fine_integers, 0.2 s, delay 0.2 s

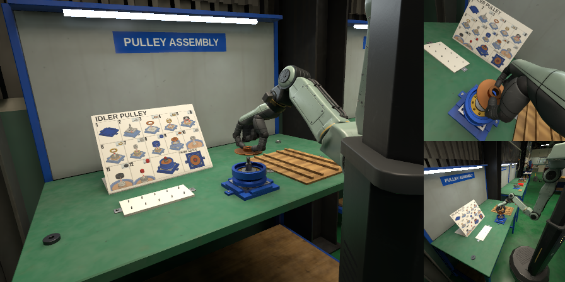R 433 267 119, -12 14 -98, 63 77 3, 17, tips 23 31 129, 23 81 131, 8 54 75, -13 51 67. Base. Camera -370 215 352, 95 20 -23, 19 -98 -7
43345,26658,11874,-9957,-28031,-1381,1736,2252,3068,12889,2288,8051,13082,799,5377,7538,-1335,5128,6728,0,0,0

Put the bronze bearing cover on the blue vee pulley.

42296,26859,10724,-9940,-27947,-1382,230,2269,3630,12663,2393,7305,12798,802,5298,7600,-1330,5046,6779,-11,0,-2
